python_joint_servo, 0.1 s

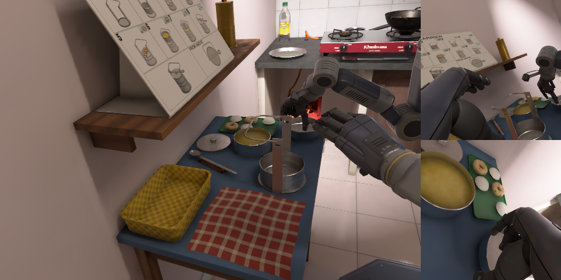R joints -14 13 -2 108 -31 -98 36, 452 -199 89, -7 -10 -99, 84 -55 -1, 42, tips 15 8 124, 15 86 125, 6 44 75, -10 40 66, -21 39 59. L joints 36 1 30 125 103 -115 -36, 295 213 271, 35 -69 -64, -59 37 -72, 96, tips 15 12 123, 21 -106 124, 4 -106 125, -13 -107 122, -28 -104 102. Torso joints 585. Base. Camera 316 755 590, 39 -78 -50, -92 -39 -10
right.servo_j([-0.252, 0.220, -0.034, 1.882, -0.546, -1.707, 0.636])
right.gripper.move(0.042)
right.move_thumb(0.015, 0.008, 0.124)
right.move_index(0.015, 0.086, 0.125)
right.move_middle(0.006, 0.044, 0.075)
right.move_ring(-0.010, 0.040, 0.066)
right.move_little(-0.021, 0.039, 0.059)
left.servo_j([0.634, 0.012, 0.526, 2.189, 1.797, -2.000, -0.627])
left.gripper.move(0.096)
left.move_thumb(0.015, 0.012, 0.123)
left.move_index(0.021, -0.106, 0.124)
left.move_middle(0.004, -0.106, 0.125)
left.move_ring(-0.013, -0.107, 0.122)
left.move_little(-0.028, -0.104, 0.102)
torso.move(0.585)
base.move(0.000, 0.000, 0.000)

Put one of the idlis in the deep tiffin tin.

right.servo_j([-0.176, 0.292, 0.016, 1.751, -0.535, -1.618, 0.601])
right.move_thumb(0.015, 0.007, 0.124)
right.move_middle(0.006, 0.044, 0.074)
right.move_little(-0.020, 0.039, 0.060)
